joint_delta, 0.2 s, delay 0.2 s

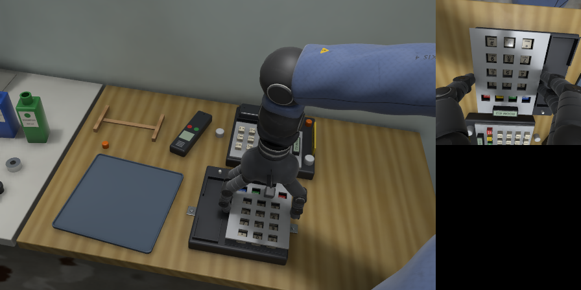R joints 121 42 -126 128 -65 9 76, 610 -217 66, 1 1 -100, -9 100 1, 125, tips 0 -77 177, 15 71 178, -15 71 178. Torso joints 577. Base. Camera 40 -224 806, 69 13 -71, 25 -97 6

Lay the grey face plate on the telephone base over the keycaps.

R492499498500502489500485t500512502i500490501m500490501 B500500500
